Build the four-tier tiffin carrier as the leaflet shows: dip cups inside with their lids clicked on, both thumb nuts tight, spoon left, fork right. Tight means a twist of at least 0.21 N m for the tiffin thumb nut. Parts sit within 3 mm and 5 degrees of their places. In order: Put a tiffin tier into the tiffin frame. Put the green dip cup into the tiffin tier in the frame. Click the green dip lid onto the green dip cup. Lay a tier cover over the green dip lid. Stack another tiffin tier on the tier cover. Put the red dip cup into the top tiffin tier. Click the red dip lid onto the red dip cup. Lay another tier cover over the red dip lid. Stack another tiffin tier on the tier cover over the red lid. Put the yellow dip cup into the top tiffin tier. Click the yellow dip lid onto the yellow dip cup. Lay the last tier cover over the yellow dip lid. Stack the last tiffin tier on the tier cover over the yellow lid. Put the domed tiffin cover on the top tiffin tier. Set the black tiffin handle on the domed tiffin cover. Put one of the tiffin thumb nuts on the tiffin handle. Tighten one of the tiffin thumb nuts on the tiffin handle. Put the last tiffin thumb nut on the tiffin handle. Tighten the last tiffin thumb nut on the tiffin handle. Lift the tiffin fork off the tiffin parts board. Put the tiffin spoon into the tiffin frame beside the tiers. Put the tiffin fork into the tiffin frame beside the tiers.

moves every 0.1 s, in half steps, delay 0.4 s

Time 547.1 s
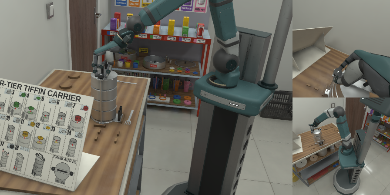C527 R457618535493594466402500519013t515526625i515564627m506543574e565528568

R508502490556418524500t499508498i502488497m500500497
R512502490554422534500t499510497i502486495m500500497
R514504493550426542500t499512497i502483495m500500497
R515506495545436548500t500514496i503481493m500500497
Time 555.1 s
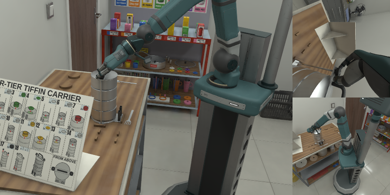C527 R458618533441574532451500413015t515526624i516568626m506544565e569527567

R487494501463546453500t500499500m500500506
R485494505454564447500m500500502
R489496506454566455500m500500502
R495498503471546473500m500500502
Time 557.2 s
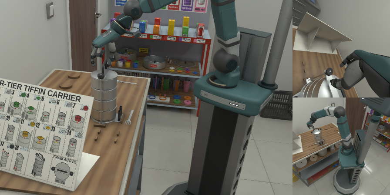C527 R458607537493599509407497462031t515515624i515579626m507543574e568527568

R499492541482532498500
R499498522490518498500
R499500512
hold
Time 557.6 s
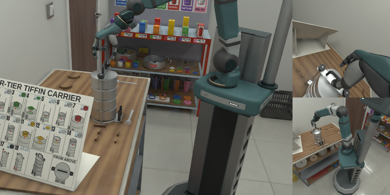C527 R459603548498599490400497496031t515515624i515579626m507543574e572526571

hold
hold
hold
Rt500498501i500503500m500501501
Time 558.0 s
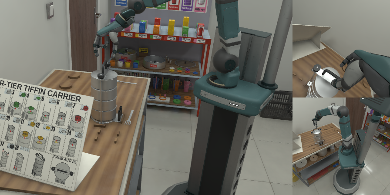C527 R459603552497599484400499508031t515515624i515579626m507543574e573526572

Rt500486501i500516498m499505512
Rt500468496i502530493m498527535
Rt500457486i505539487m497564538
Rt500464483i506534485m499578521
Rt498479486i504523487m500559502
Rt500492492
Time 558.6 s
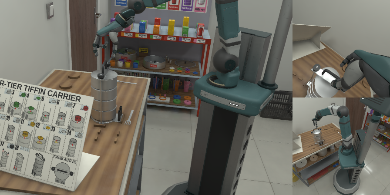C527 R459603552497599484400498508038t515511625i515583625m506544577e573526572

Rt500496496m500512495
hold
R500512500t500507507i500488510m500493507
R500538500t500509508i500496504m500498502
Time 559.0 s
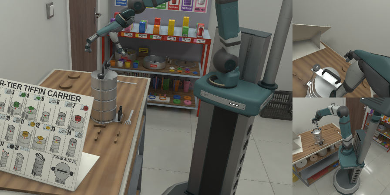C527 R459603552497599485400498508096t515467610i521626610m504619613e573526572

R500560500t500505503i500496502m500497501
R500570500t500502501i500495504m500494504
R500564500t500501500i500494504m500495504
R500552500i500495504
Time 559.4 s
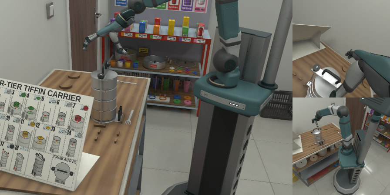C527 R459605552497599485400498508096t515467610i521625612m504626613e572526572

R500534500t500502501m500497502
R500516500i500499501
Rt500502501
Rt500499500i500497501
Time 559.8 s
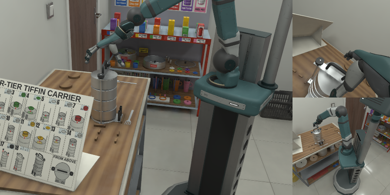C527 R459618552497599485400499508096t515472613i521619616m504621616e567527571

Rt500505503i500493503m500497501
Rt500501501i500501500m500500501
Rt500501501i500502499m500501500
Rt500504502i500499501m500499501
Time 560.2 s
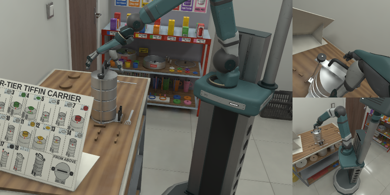C527 R459621552497599484400498508096t515474614i521617617m504618618e566527571

Rt501500500i500501499m500501500
Rt500500499
Rt500498499
R500506500
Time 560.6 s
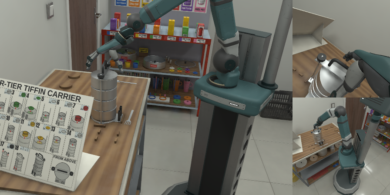C527 R459621552497599484400498508096t515476616i521616618m504618618e566527571

R498516498
R498524498
R498526498
R498522498
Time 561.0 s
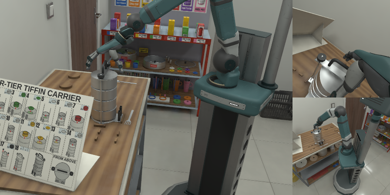C527 R459621552497599484400498508096t515476616i521617617m504619618e566527571

hold
hold
hold
Rt500505503i500496503m500494504
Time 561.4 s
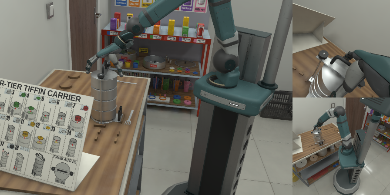C527 R459626551497599484400499508096t515476616i521617617m504619618e563528571

hold
Ri500495503m500494503
Ri500494503m500493503
Rt500501501i500495503m500494503
Rt500501501i500496503m500495503
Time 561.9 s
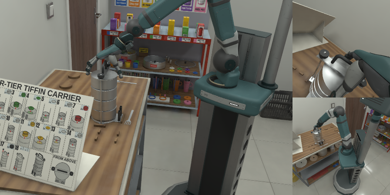C527 R459627551497599484400499508096t515479618i521615619m504615621e563528571

Rt500496498m500495502
Ri500500499m500495500
Ri500500499m500495500
Rt500505502i500495502m500501500
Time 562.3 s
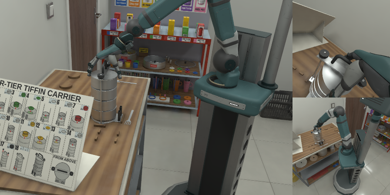C527 R459627551497599484400498508096t515481620i521610622m504608624e563528571

Rt500511504i500492503m500499501
Rt500515505i500489504m500497501
Rt500515504i500488504m500495501
Rt500512503i499487504
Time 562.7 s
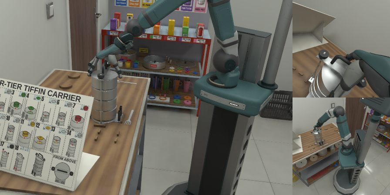C527 R458626551497599484400498508096t515478618i521610623m504604625e563528571

R500502498i499488504
R501504496500498500500
R501504494
hold
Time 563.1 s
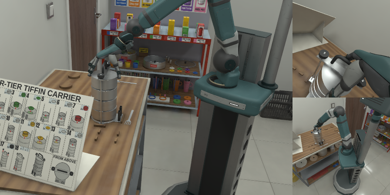C527 R459626551497599484400498508096t515485621i522608623m504605626e563528571

R501504496
hold
hold
hold
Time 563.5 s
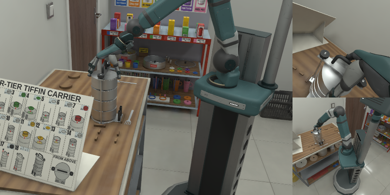C527 R459626551497599484400498507096t514485621i521609623m504605626e563528570

hold
hold
Rt501509502i500486504
hold
hold
R500502498
R499500496
hold
R499500496t502509502i499486504
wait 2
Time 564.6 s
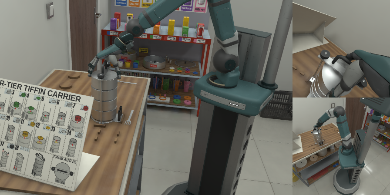C527 R459626550497599484400498507096t514485621i521608623m504605626e563528570

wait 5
Rt501504501i500493502m500497500
Rt500499500i500499500m500499500
Rt500498499i500502499m500502499
Rt500496497i500504497m500505498
Rt501493496i500509494m500510494
R500500500t502492496m501511494
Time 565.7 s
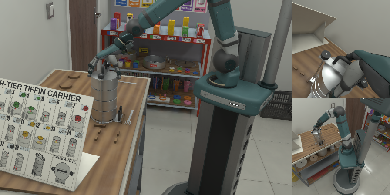C527 R459626550498599484400499507096t514485621i521608623m504605626e563528570

R500500500t499496498i500505497
Rt500499499
R500494500t500501500
R500484500
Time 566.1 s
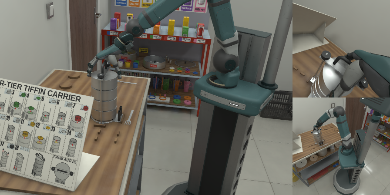C527 R459626550497599484400498506096t514479618i521614619m503612622e563528570

R500474500
R500474500
R500480500
hold
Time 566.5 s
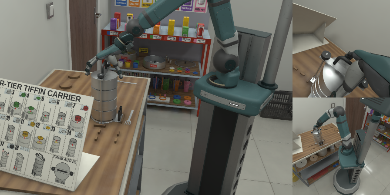C527 R459626549497599484400498506096t514477617i521617617m504618619e563528570

hold
R500500500
hold
hold
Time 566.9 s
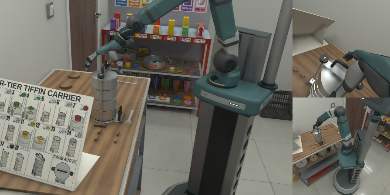C527 R459621550497599484400498507096t515477617i521617617m504618619e566528571

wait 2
R500480500
R500460498500498500500
R500442490
R500440482500496500500
R497446477500494500500
R497462477
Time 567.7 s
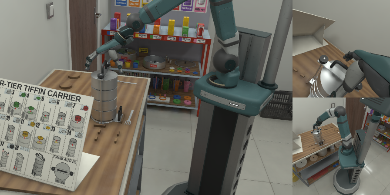C527 R459620550497599484400498507096t515477617i521617617m504618619e566527571

R499478484500496500500
hold
hold
hold
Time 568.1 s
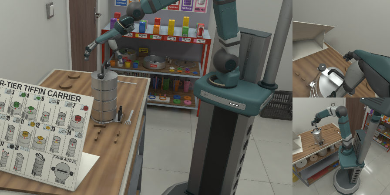C527 R459608547497599484400498504096t515477617i521617617m504618619e570526571

hold
Rt500501501i499498502m500493501
Rt501504503i497495504m499468500
Rt501508505i495491505m501436479
Rt501510505i496490505m502437459
hold
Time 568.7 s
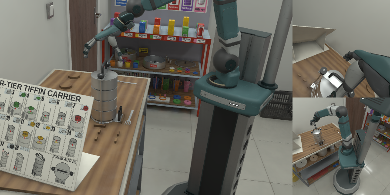C527 R459605545498599484400498502096t515477617i521617617m504618619e571526571

Rm500487474
Rt499501501m501497491
Ri499499500m500499495
hold
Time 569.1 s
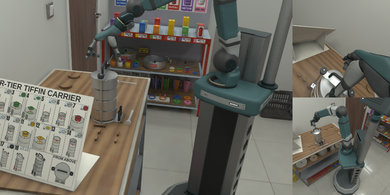C527 R459605545498599484400498502085t516483621i517609622m505557601e571526571

Rt500511502i499494502
R499504494506490501500t500517502i500483502
R499508485516478503500
R497514475525460505500t500511500
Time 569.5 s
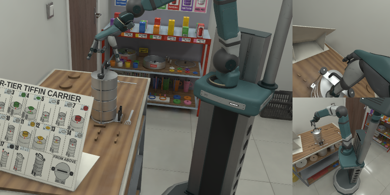C527 R459605545498599484400498502073t515487623i516606624m506544576e571526571

R497520465535448508500t500509499i500492499
R499524459539440508500t500511500i500490500
R499524455537440510500t500512500i500489500
R501520459531450509500t500511500i500489500
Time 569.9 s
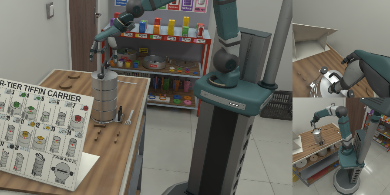C527 R458606544498599489400497495051t515502625i515591626m506544575e570526570

R502516470523464509500t500502500i500497500m500499499
R502508482511480504500t500501500i500496500
R502504492t500502500i500497500
R500510498t500500499i500499500
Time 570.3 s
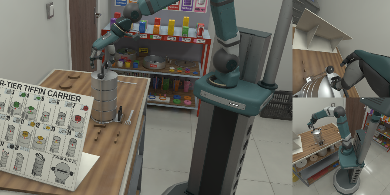C527 R458611537491599513410498456033t515514625i515580626m506544575e566528568

R500520500t500506499i500493499
R500526500t500501500i500499500
R500526500t500505500i500494499
R500516500t500500501i500502500m500501501
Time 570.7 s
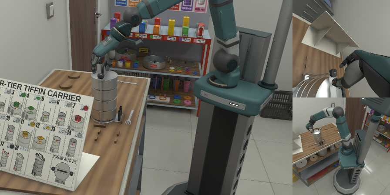C527 R458613533484596521420500441024t515519625i516573626m506543574e565528566

hold
Rt500499500
hold
hold
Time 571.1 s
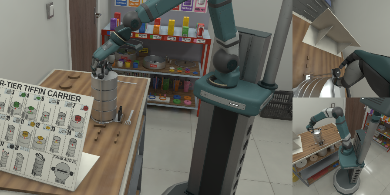C527 R458618533485597521419500441019t515522624i516570625m506543574e563529566

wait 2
R505502497517474518500t500503500i500498500
R507504495534448534500t500508499i500493499m500500498
R511504494543440548500t500505500i499496500m501500500
R511506496540448550500t500504500i499496500
R507504497525468534500t500498500i500497500m500500501
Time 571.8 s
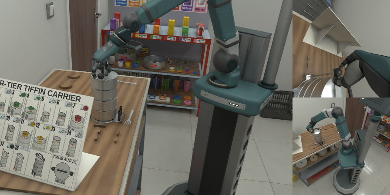C527 R458618533485597521419500441022t515521624i516572625m506544574e563529566

R502502498509488514500i500496500
Ri500496500
R500498500497504495500t500502500i500499500
R496496501485520476500t500510498i501493498m500500498
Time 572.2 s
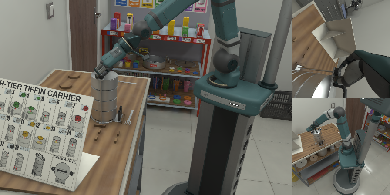C527 R458618533448579532447499415015t515526624i515568625m507544574e568527567

R489496502470540459500t501515497i502488496m500500497
R487494503457556452500t501510498i501491497m500500497
R489494506453566453500t502512497i501490497m500500497
R490496508449576460500t503513497m500500497
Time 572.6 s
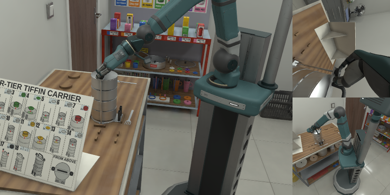C527 R458618533442575532451499413015t515524624i515566626m506544574e569527567

R492498510446580468500t503514497i501489497m500500497
R496498511443582480500t504515497i502489497m500500497
R497500512443580488500t504516496i502487496m500500497
R501502513444574494500t504517495i502485495m500500497
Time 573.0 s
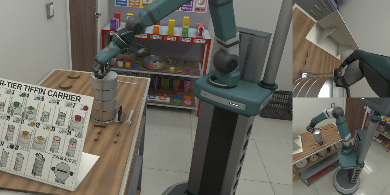C527 R458618533479595523423499436012t514526624i515564624m506544571e564528566

R502502511449564501500t503514497i502488497
R503502507467540503500t501504499i501496499m500500501
Rt500498500i500501500
Rt500496500i500503500m500500502
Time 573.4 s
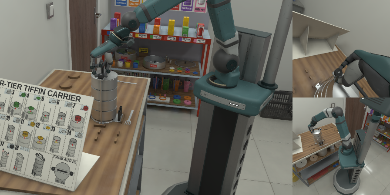C527 R457618534500599488401499489011t514527624i516564625m506544567e563529567

Rt500496500i500503500
R500500502
R498500500504496499500t501499500i500502500m500500502
R497498495523474499500m500499503
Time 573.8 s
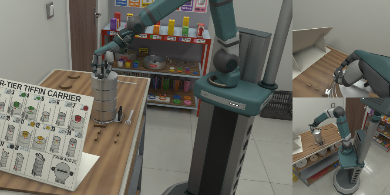C527 R458618534493594465402500520013t513526624i515565625m506544567e565528568

R498498491541450499500i499502500m500499504
R498498489553432501500t501500500m500499504
R501498488556424508500m500500502
R503498488556420516500m500500502
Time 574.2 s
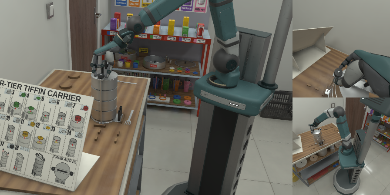C527 R457618534494594468401500517018t514523624i516568625m506544568e565528568

R506502489556418524500m500501502
R510502490554422534500
R512504492550428543500t500504500i500496500
R513504495545438548500
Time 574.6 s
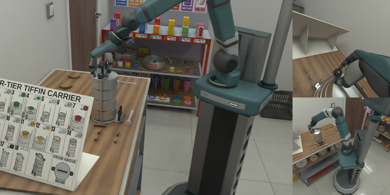C527 R457618534498600503405499468018t515523624i515570625m507543572e562529566

R513506497539448549500
R507504497523470534500t500499500i500496500
R502502498510488512500i500496500
Rt501503499i501497499
